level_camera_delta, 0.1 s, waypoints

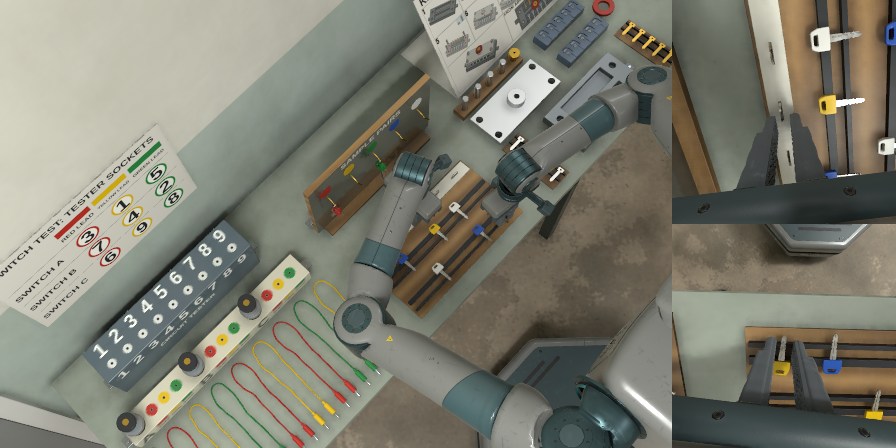R 238 1786 664, 0 100 0, -78 0 -63, 20. L 30 1785 669, 0 100 0, 71 0 -70, 16. Base. Camera 1813, -8 94 34, 100 8 0

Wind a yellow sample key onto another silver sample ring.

R501502500500499500500 L500499501 B500500500
